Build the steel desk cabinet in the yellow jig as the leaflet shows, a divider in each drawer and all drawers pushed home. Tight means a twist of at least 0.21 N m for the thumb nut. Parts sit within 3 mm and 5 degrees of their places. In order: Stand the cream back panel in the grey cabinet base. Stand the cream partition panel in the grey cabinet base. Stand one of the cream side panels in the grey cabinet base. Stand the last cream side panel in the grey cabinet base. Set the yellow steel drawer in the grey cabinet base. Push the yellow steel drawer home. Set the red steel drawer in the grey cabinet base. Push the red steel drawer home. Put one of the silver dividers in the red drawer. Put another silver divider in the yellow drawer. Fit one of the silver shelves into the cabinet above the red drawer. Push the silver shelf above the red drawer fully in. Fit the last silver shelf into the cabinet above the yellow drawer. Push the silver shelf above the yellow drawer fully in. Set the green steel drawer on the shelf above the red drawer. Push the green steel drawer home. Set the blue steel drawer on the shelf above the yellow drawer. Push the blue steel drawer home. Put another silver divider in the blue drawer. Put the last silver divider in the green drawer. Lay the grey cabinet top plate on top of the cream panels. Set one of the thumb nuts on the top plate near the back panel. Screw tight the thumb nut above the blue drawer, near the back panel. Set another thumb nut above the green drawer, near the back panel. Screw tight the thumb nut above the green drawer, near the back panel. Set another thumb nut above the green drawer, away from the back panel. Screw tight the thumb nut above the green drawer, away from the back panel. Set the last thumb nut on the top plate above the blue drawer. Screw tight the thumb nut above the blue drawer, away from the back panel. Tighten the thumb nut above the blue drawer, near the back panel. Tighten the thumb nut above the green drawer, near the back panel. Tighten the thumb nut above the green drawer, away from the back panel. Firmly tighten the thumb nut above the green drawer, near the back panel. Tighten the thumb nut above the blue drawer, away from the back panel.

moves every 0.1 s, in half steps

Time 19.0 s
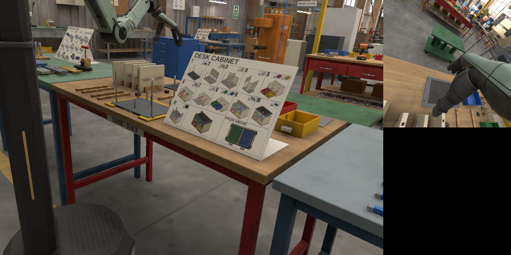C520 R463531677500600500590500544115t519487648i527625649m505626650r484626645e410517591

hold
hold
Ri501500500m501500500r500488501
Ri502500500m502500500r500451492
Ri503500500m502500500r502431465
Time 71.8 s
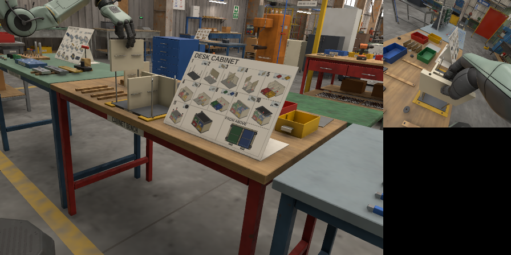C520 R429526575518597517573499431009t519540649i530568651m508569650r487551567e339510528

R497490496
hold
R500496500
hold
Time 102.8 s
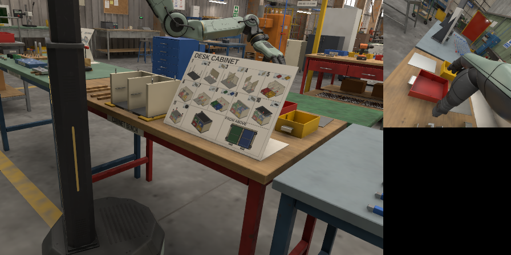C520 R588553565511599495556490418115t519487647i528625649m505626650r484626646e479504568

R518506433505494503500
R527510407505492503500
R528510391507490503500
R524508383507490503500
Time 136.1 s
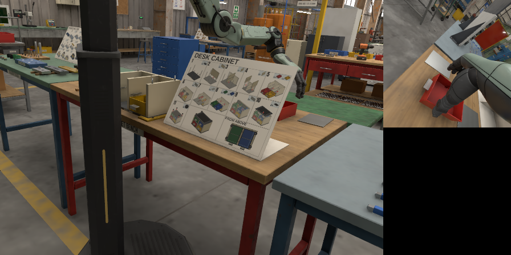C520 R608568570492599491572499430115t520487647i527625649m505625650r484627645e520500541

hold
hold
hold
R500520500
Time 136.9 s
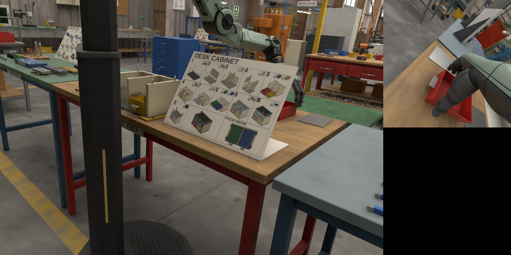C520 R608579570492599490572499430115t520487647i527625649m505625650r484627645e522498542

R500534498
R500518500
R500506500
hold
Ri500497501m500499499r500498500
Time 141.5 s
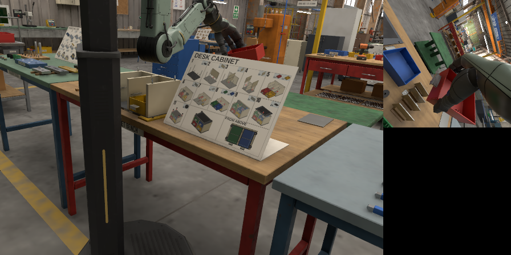C520 R545532588545589494544484588103t519494649i527616650m506615650r484615646e468522498

R508488470501468514500
R510490469501468516500
R512490469501468518500
R514490467500466518500
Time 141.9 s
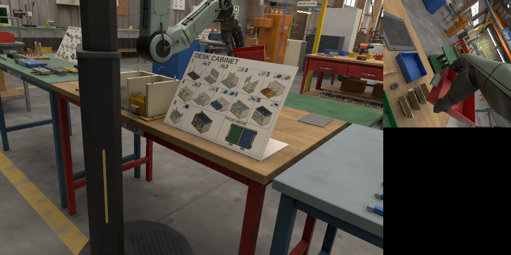C520 R546530581533594506522486597103t519494649i527616650m506615650r484615646e467522499

R516490466496466519500
R515492471495472515500
R509496486498486509500
R501500496
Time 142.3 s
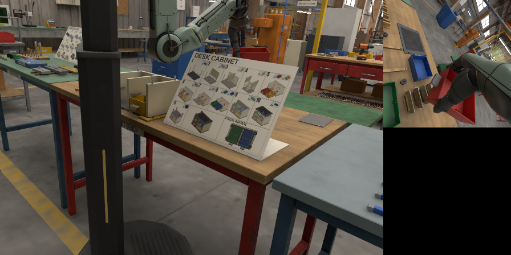C520 R548529576523597510506489599103t519494649i527616650m506615650r484615646e475522505

Rt498541502i501480502m499483499
hold
B499500500
B495500501
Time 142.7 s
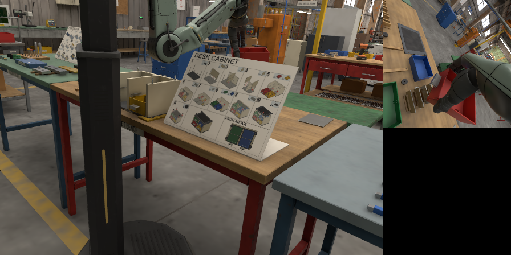C520 R548529576523597509506489599103t519494649i527616650m505615650r484615646e475522505

B488500504
B481500506
B474500508
B468500510
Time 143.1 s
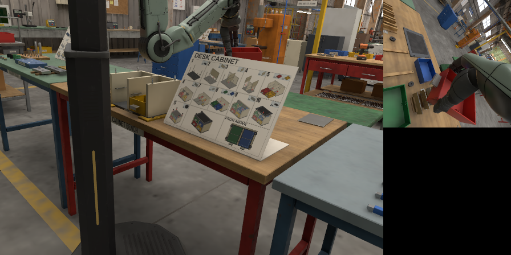C520 R537529575523597509505489599103t519494649i527616650m505615650r484615646e468522502

B462500512
B457499513
B453499514
B449499513
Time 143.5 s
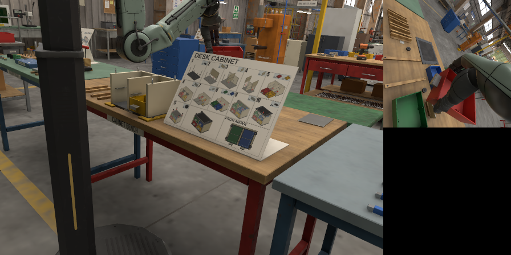C520 R516529571522597510501489599103t519494649i527616650m505615650r484615646e450522496

B444499514
B441499516
B440499516
B438499517
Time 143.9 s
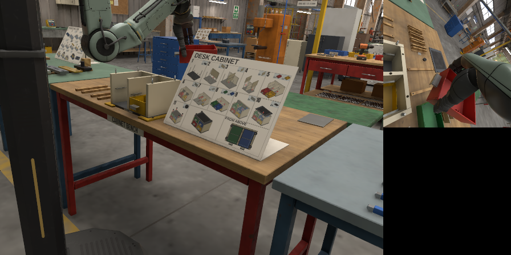C520 R491529566522597511496489599103t519494649i527616650m505615650r484615646e425522487

R500498500500500498500t499540502m500482500r500492501 B437499517
R500498500 B437499517
B438499517
B440499517
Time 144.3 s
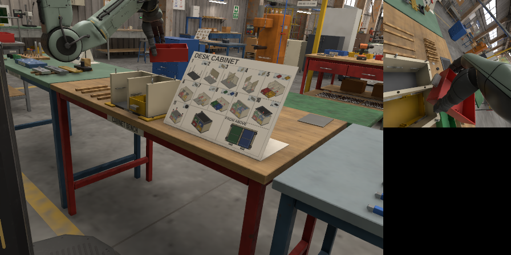C520 R457529557522597512490490599102t520494649i527616650m505615650r484615646e400522476

B442499516
B444499515
B448499514
B452499512
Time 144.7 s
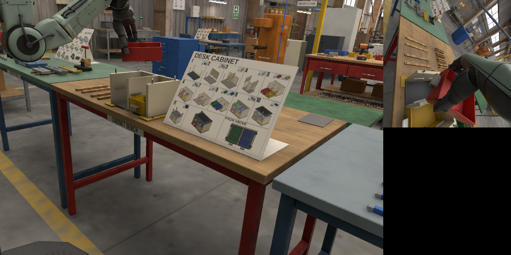C520 R431529548521597513486490598102t520494649i527616650m505615650r484615646e377522464

B457499511
B462500510
B468500508
B474500508
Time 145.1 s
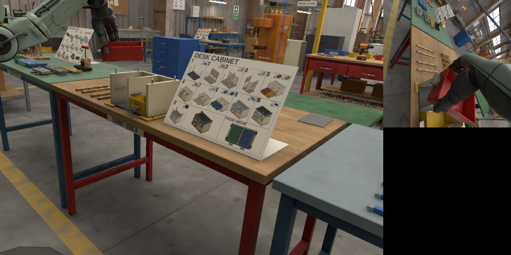C520 R415529542521597514483489598102t520494649i527616650m505615650r484615646e362522456

B481500506
B487500503
hold
hold
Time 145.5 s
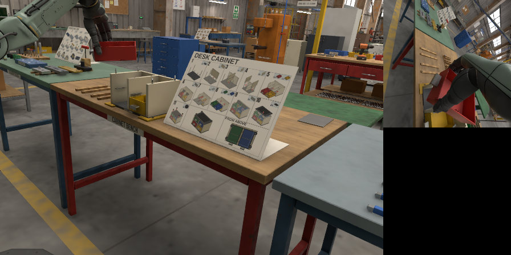C520 R410529540521597514482489598102t520494649i527616650m505615650r484615646e357522453

hold
hold
hold
hold
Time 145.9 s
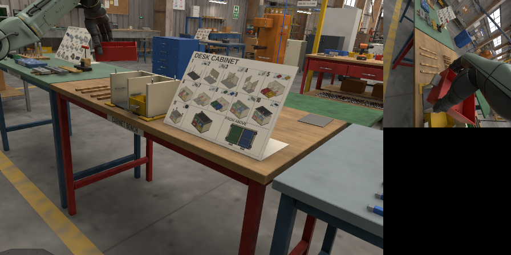C520 R410529540520597514482490598102t520494649i527616650m505615650r484615646e357522453

hold
hold
R487518484498488500500
R471538467494476501500
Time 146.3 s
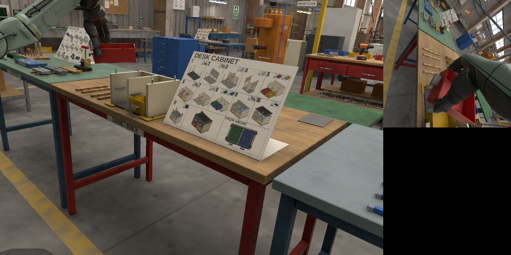C520 R408532538519597514476491597102t520494649i527616650m505615650r484615646e356522452

R463556454492470502500
R459566449492464502500
R463576448493462503500
R472580448491462504500
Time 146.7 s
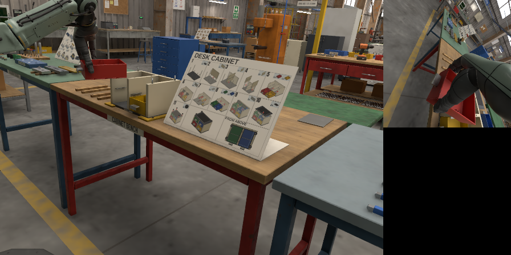C520 R400548526513598513450495587102t520494649i527616650m505615650r484615646e349522446

R478586451490460502500t499539502
R486588458492462502500
R497586472492468502500
R510576490494476501500
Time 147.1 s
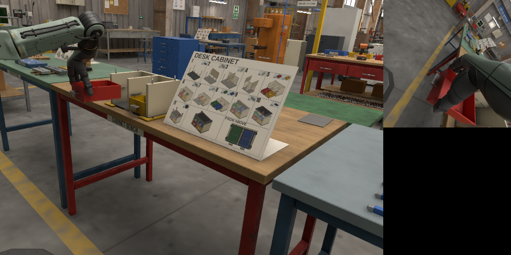C520 R397567519508599510429499570102t520494649i527615650m505615650r484615646e348522445

R518558507496486501500
R520538517
R513516512
R503502504
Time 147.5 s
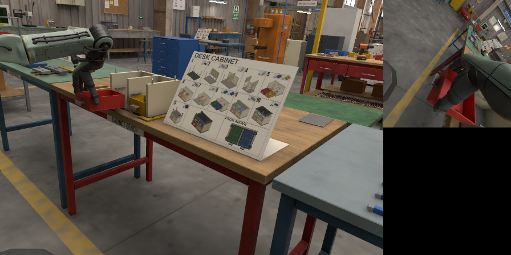C520 R401575521507599509426499567102t520494649i527615650m505615650r484615646e353522449

hold
hold
R500498500502500500500
hold
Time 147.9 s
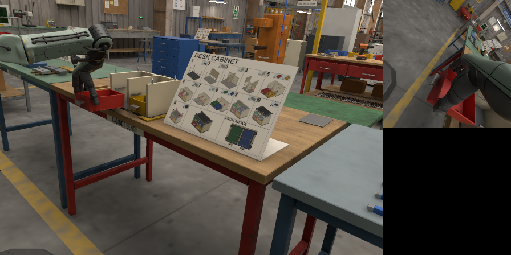C520 R400575521507599510426499567102t520494649i527615650m505615650r484615646e353522449

hold
hold
hold
R500502502502500498500
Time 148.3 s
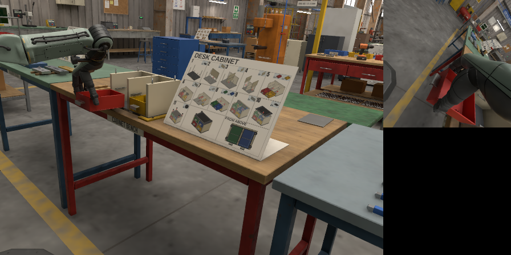C520 R400575521508599510426499568102t520494649i527615650m505615650r484615646e353522449

R501504504
R501506504504500497500
R501506504
R501506504504500497500
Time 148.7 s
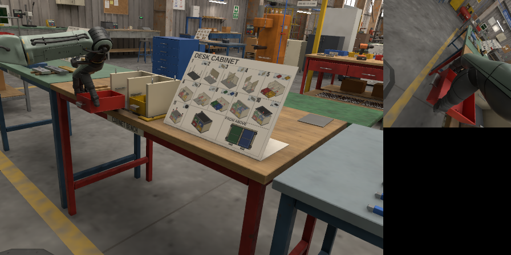C520 R401577522509599511426499568102t520494649i527615650m505615650r484615646e352522448

R501506504503500495500
R501508504
R501506504502500498500
R505502505
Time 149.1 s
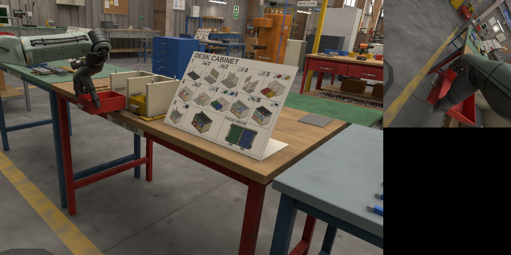C520 R401579523511599512426500568102t520494649i527615650m505615650r484615646e352522448

R505500507
R508498509
R508498509
Rt499538502
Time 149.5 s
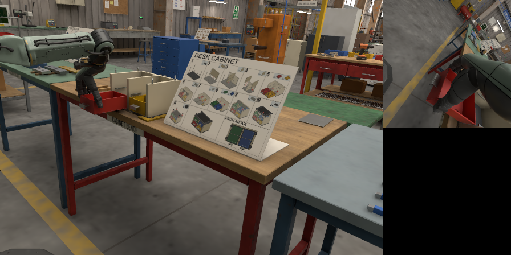C520 R403579525511599512426500568102t520494649i527615650m505615650r484615646e354522449

hold
hold
R513498514
R526498530
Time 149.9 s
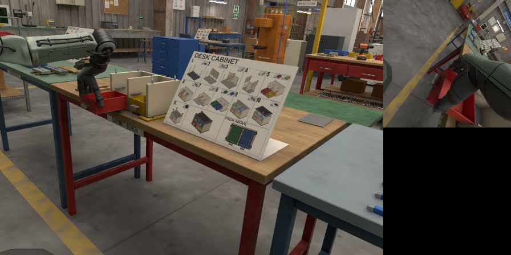C520 R405579527511599512426500567102t520494649i527615650m505615650r484615646e355522450

R534498538
R536498540
R536498540
R534498536
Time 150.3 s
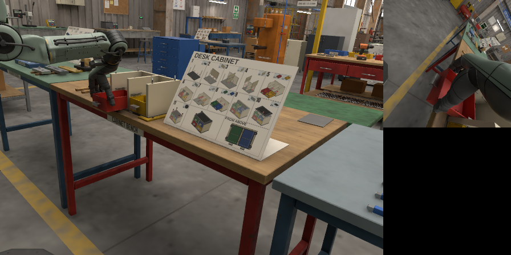C520 R413579536511599512426500567102t520494649i527615650m505615650r484615646e364521458

R528500529
R521502522
R511500514
hold
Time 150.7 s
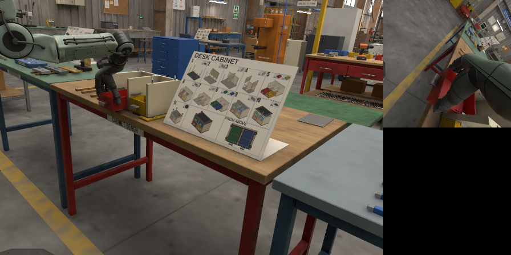C520 R417579540510599512426499567102t520494649i527615650m505615650r484615646e370520462

R500498500
hold
R500500500t498528503i501485502m499487500r500494501
Rt499509502i500495501m500496500r500498500
Rt500500501i500501500m500501500r500501500
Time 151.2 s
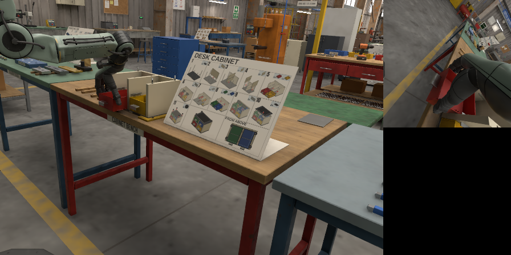C520 R417579540511599513426500567105t520491649i527616650m505615650r484615646e370520462

Rt500501500
Rt500502500m500501500r500501500
Ri500500501r500501500
Rt502501501i500501501m500502500r500503500
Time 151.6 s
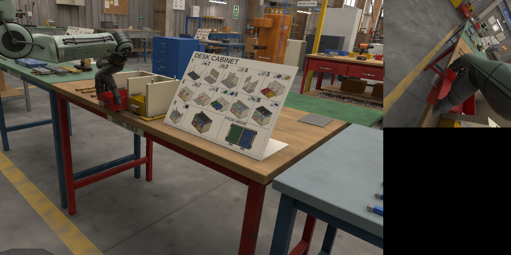C520 R417579540511599513426500568109t520490648i528620650m505617650r484617646e370520462

Rt501498500i500505499m500508500r500508500
Rt499497500i500504499m500508500r500508500
Ri499503499r500505499
Rt499500500i499503499r500502499
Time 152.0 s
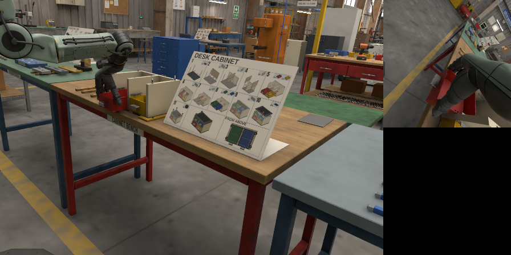C520 R417579540511599513426500567115t520487647i527625649m505625650r484625646e370520462

Rt499500500
Ri501500500
Ri500499500
hold
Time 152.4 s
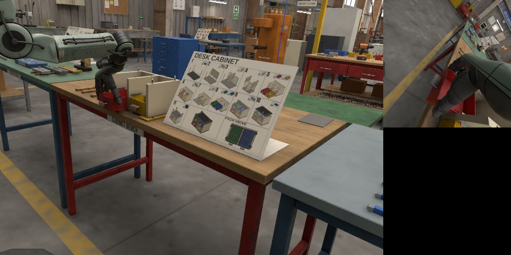C520 R417579540511599513426500568115t519486647i527625649m505625650r484626645e370520462

R497500496
R481500477
R461500459
R448500445
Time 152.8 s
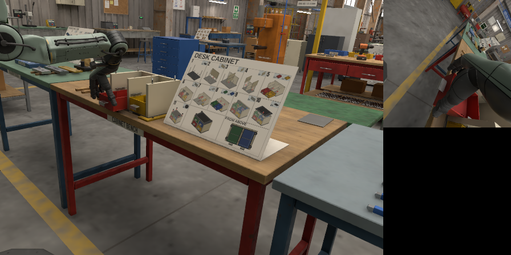C520 R411579534511599513426500568115t519487647i527625649m505625650r484626645e365521458

R443500448500498500500
R442498487499486496500
R447496533498472492500
R468496555498472492500
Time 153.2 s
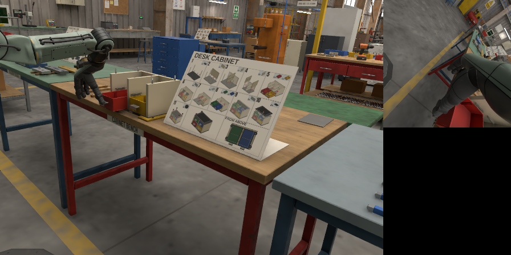C520 R399579534514598514418503557115t519487647i527625649m505625650r484626645e357522452

R491496557499480496500
R509496547502490500500
R523498534
R530498531
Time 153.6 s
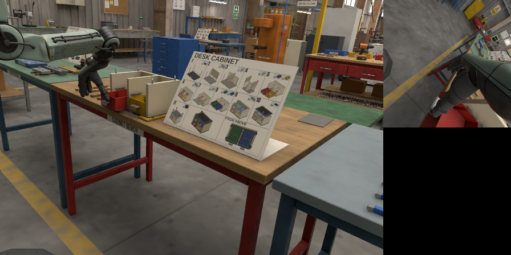C520 R402578544514598515414504551115t520486647i527625649m505625650r484626645e363521460

R533498534
R534500536
R532500537t499501500
R526500530
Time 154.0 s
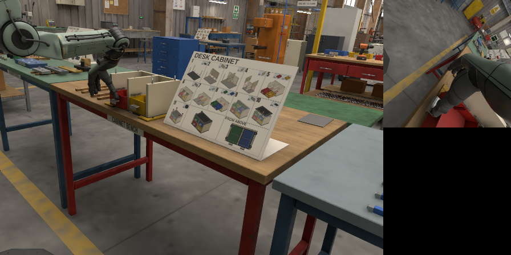C520 R409578552514598515414504552115t520487647i527625649m505625650r484626645e371519468

R520498520
R511498512
R503500504
hold
hold
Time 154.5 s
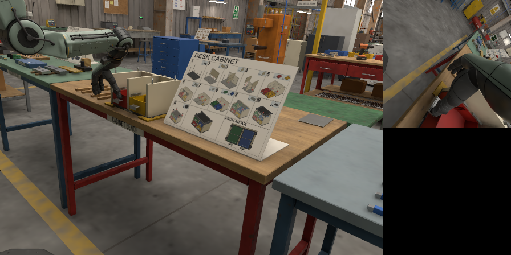C520 R411578554514598515414504552115t520487647i527625649m505625650r484626645e373518470

hold
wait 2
Rt499499499
hold
hold
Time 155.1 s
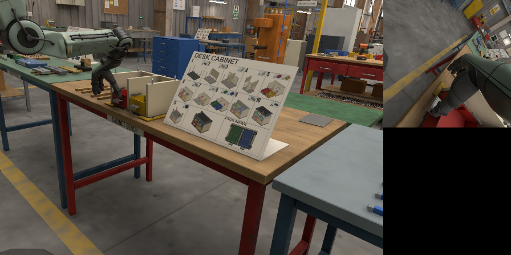C520 R411578553514598515414504552115t520487647i527625649m505625650r484626645e373518470

Rt499501500
Rt500502500
Rt500503500
Rt500501501
Rt500499501
hold
Rt500499500
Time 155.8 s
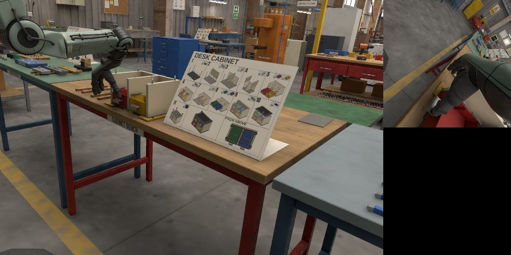C520 R411578554514598515414504552115t520488648i527625649m505625650r484626645e373518470

Rt500499500
hold
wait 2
R488484482
R478468461500504500500
